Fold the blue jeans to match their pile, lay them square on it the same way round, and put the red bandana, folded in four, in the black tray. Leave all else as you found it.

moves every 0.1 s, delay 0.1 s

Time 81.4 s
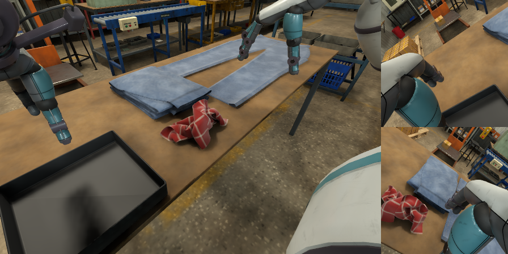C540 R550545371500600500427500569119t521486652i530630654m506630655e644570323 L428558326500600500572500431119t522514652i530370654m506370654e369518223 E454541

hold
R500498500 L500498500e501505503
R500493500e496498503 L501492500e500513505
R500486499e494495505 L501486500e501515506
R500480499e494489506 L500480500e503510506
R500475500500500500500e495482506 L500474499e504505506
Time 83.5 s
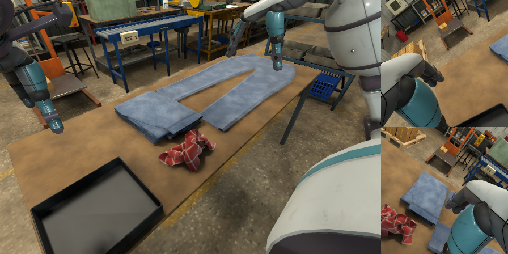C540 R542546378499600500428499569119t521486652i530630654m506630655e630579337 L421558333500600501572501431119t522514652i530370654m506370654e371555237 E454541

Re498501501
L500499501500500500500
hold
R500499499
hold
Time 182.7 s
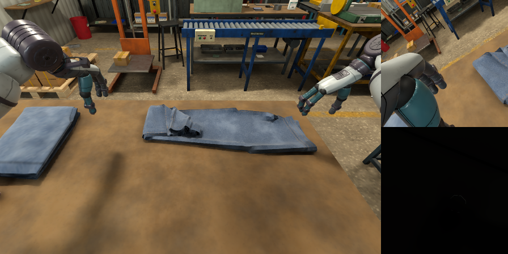C543 R626609394500600500400500499090t521503653i530613655m506613655e634580294 L418592385500600500500500400081t525491654i530390654m506391655e348571274 E500543

Lt564420462i506445474m500440487
Lt528408444i506459475m500441477
Lt491426450i504478483m500456473
Lt479457471i502491491
Lt487484490i499500501m500493494
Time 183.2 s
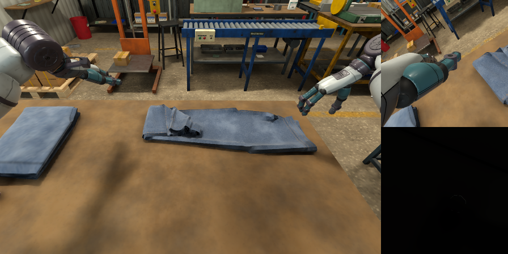C543 R626609394500600500400500499090t521503653i530613655m506613655e634580294 L419592385500600500500500400039t586383598i537330627m506317632e348571274 E500543

Lt495507507i492526520m500519514
Lt491527516i487568533m500586524
Lt478544515i491596526m502624486
Lt463554502i497587508m503605452
Lt465545493i501552496m504550446
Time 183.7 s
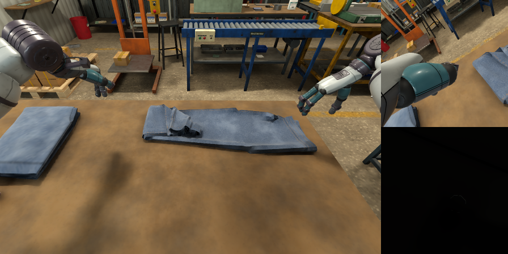C543 R626609394500600500400500499090t521503653i530613655m506613655e634580294 L418592385500600500500500400000t562406609i525405659m505420640e348571274 E500543

Li501520496
Lt488511494i500505498m500503491
Lt493503495i500502499m500500494
L502502504500499498500t497502498m500500495
L506504509500498496500t498502498i500502500
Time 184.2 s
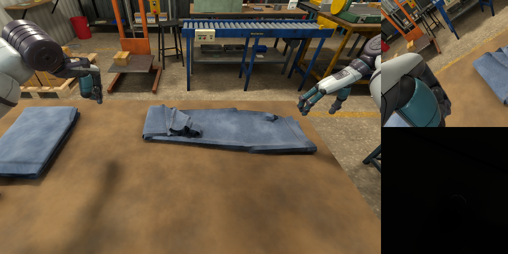C543 R626609394500600500400500499090t521503653i530613655m506613655e634580294 L419592386500600500500500400000t532443601i526440653m508446595e348571274 E500543

L511508516500497492500i501504499
L515512523501496489500
L519516528502495487500i500502499
L521519530502494486500i500501500e515517512
L522522530502494485500
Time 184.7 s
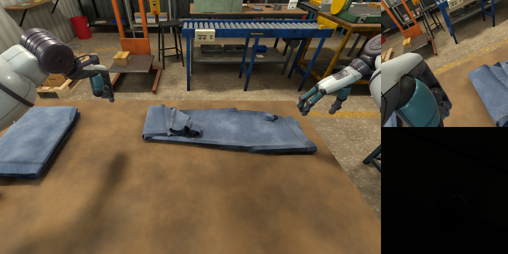C543 R626609394500600500400500499090t521503653i530613655m506613655e634580294 L426597396517599501507500400000t530445600i526443652m509446593e353576278 E500543

L523523530502493485500i500501500
L523525529503493485500i500499500
L523526528503493484500i500499500
L523527527503494485500
L523529526503494486500i500499500
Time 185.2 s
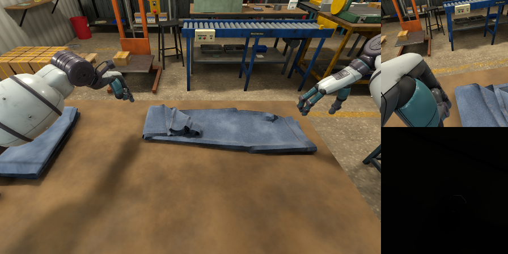C543 R626610394500600500400500499090t521503653i530613655m506613655e634580294 L439609411542590507518499402000t530446600i526441653m509446593e362588284 E500543

L524531525504494487500
L524533524504494488500
L524534522504495489500e523525504
L523533520504495489500
L519530517503496491500
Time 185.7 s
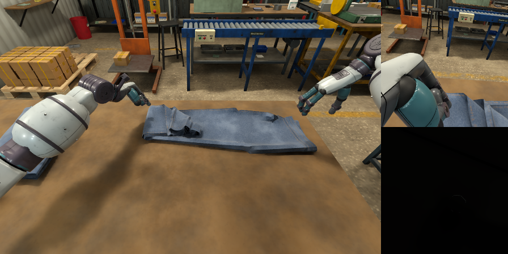C543 R626609394500600500400500499090t521503653i530613655m506613655e634580294 L452624424559579515526499403000t530446600i526441653m509446593e374601287 E500543

L515524513503496493500
L509516508502497496500
L504508503
L501500501501500499500
hold
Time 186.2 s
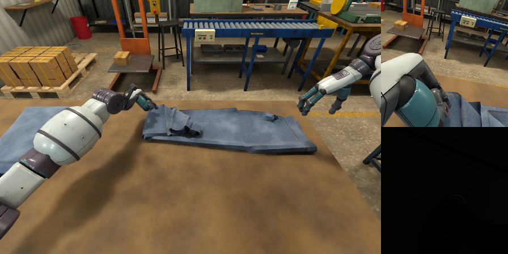C543 R626609394500600500400500499090t521503653i530613655m506613655e634580294 L457633429565573520530499405000t530446600i526441653m509446593e382608288 E500543

L500501500
hold
L501503501
L501505501
L501506501
